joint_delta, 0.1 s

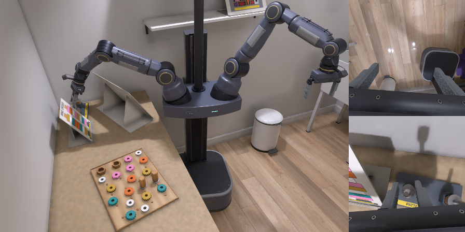R joints 91 43 -36 69 74 53 91, -72 -803 937, 23 -45 -87, -89 -46 0, 31. L joints 31 13 -2 83 -17 73 -29, 387 497 1120, 0 0 -100, 0 -100 0, 110. Torso joints 588. Base. Camera 1331 -228 1730, -82 4 -57, 8 100 -5

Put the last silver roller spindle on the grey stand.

R500499499499499501501505 B500500500
